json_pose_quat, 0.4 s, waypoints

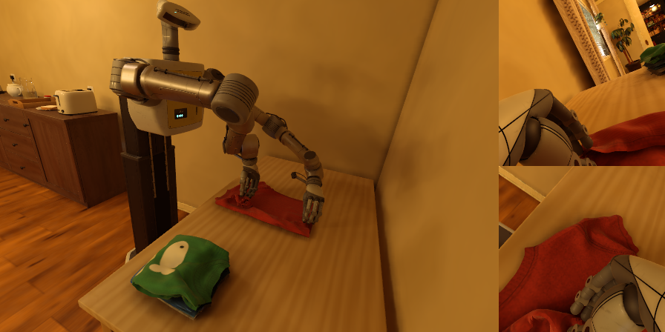R 405 33 802, 0 -49 -87, 12 87 -49, 13, tips 16 35 135, 25 64 135, 7 65 135, -11 65 132. L 689 11 792, 0 -50 -86, -40 79 -46, 13, tips 16 -35 135, 24 -65 135, 7 -65 136, -11 -65 131. Base. Camera 777 -768 1313, -37 84 -39, 90 43 8
{"right": {"position": [0.405, 0.033, 0.802], "rotation": [0.016, 0.056, 0.966, -0.254], "gripper": 0.013, "thumb": [0.016, 0.035, 0.135], "index": [0.025, 0.064, 0.135], "middle": [0.007, 0.065, 0.135], "ring": [-0.011, 0.065, 0.132]}, "left": {"position": [0.689, 0.011, 0.792], "rotation": [0.055, 0.197, -0.945, 0.255], "gripper": 0.013, "thumb": [0.016, -0.035, 0.135], "index": [0.024, -0.065, 0.135], "middle": [0.007, -0.065, 0.136], "ring": [-0.011, -0.065, 0.131]}, "base": [0.000, 0.000, 0.000]}

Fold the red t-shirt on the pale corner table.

{"right": {"position": [0.406, 0.035, 0.807], "rotation": [0.012, 0.056, 0.980, -0.193], "gripper": 0.018, "thumb": [0.016, 0.033, 0.134], "index": [0.025, 0.069, 0.136], "middle": [0.006, 0.069, 0.135], "ring": [-0.011, 0.069, 0.132]}, "left": {"position": [0.686, 0.034, 0.794], "rotation": [0.046, 0.200, -0.957, 0.206], "gripper": 0.018, "thumb": [0.016, -0.033, 0.134], "index": [0.025, -0.069, 0.136], "middle": [0.007, -0.068, 0.135], "ring": [-0.011, -0.069, 0.131]}}
